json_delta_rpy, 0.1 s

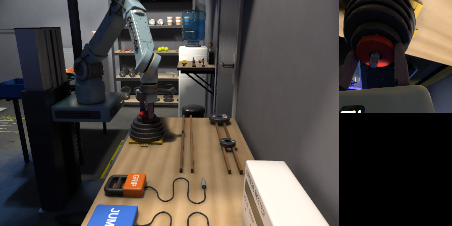R 419 -378 104, 0 0 -100, 55 -84 0, 62. Base. Camera 560 -1329 424, -7 95 -31, 100 7 -1

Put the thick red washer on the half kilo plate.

{"arm": {"position": {"x": 0.1, "y": -0.2, "z": 6.0}, "rotation": {"roll": 0.0, "pitch": 0.0, "yaw": 0.3}, "grip": 0.96}}
